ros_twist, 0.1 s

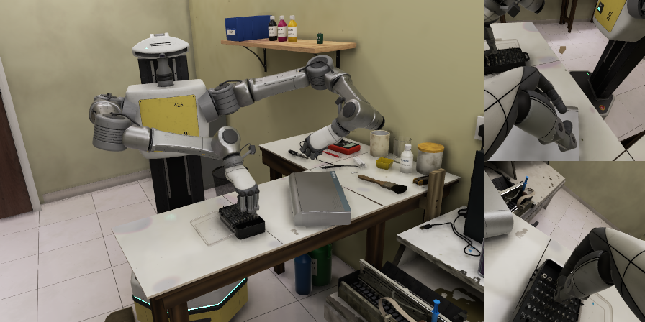R 617 208 59, 0 0 -100, 97 25 0, 0, tips 19 45 122, 19 57 124, 7 47 79, -11 44 71. L 410 488 151, -66 10 -74, -8 98 20, 5, tips 17 -35 122, 18 -67 124, 7 -46 80, -11 -43 71. Base. Camera 1689 17 649, -92 15 -36, 19 98 -6

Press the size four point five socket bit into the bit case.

right_twist: {linear: {x: -0.003, y: 0.001, z: -0.030}, angular: {x: 0.00, y: 0.00, z: 0.00}}
right_gripper: {position: 0.000}
right_thumb: {thumb_x: 0.007, thumb_y: 0.016, thumb_z: -0.006}
right_index: {index_x: 0.006, index_y: -0.010, index_z: -0.006}
right_middle: {middle_x: 0.000, middle_y: 0.000, middle_z: 0.000}
right_ring: {ring_x: 0.000, ring_y: 0.000, ring_z: 0.000}
left_twist: {linear: {x: 0.000, y: 0.000, z: 0.000}, angular: {x: 0.00, y: 0.00, z: 0.00}}
left_gripper: {position: 0.005}
left_thumb: {thumb_x: 0.000, thumb_y: 0.000, thumb_z: 0.000}
left_index: {index_x: 0.000, index_y: 0.000, index_z: 0.000}
left_middle: {middle_x: 0.000, middle_y: 0.000, middle_z: 0.000}
left_ring: {ring_x: 0.000, ring_y: 0.000, ring_z: 0.000}
cmd_vel: {linear: {x: 0.000, y: 0.000}, angular: {z: 0.00}}
